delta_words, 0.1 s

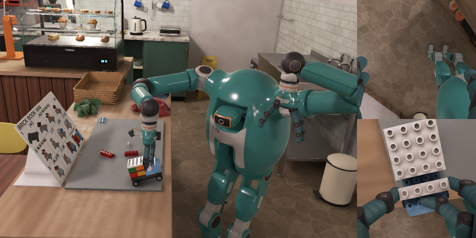R -90 693 1185, -1 100 3, 8 -3 100, 39, tips 0 -28 144, 12 46 147, -12 11 141. L 373 466 1037, 0 100 0, -72 0 69, 126, tips 0 75 145, 12 -74 147, -12 -74 147. Base. Camera 807, 2 39 92, 100 -5 0

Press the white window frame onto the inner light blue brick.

R left 14 down 6 away 1 tipaway 0 close 15t500521492i500465494m500498499 L left 1 down 1 tipaway 0 B500500500
